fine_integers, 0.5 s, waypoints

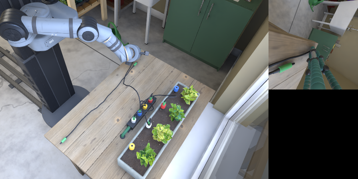R 396 406 20, -17 75 -64, -92 12 38, 15. Base. Camera 907 -414 973, -31 48 -82, 80 60 5
39560,40637,2015,-15331,20656,11051,1508,0,0,0

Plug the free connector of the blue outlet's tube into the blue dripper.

44200,37611,16083,-20200,18774,6093,44,-1,-2,0
